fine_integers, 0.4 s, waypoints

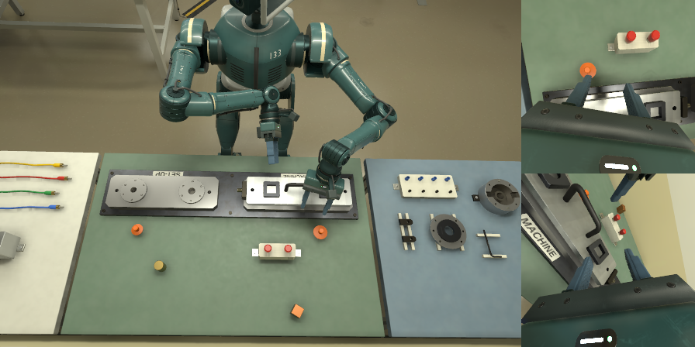R 431 65 155, 87 11 -48, 49 -25 84, 58. L 588 192 145, 43 -15 -89, -29 -96 2, 58. Base. Camera 928 2 1099, -43 2 -90, -1 100 3
43139,6519,15471,17783,14781,11621,5779,58766,19226,14532,29441,-4233,7013,5832,0,0,0

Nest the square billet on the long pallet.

46118,-3957,14039,22430,10731,10649,5779,66264,11623,13016,28031,-7611,7516,5832,-21,16,1
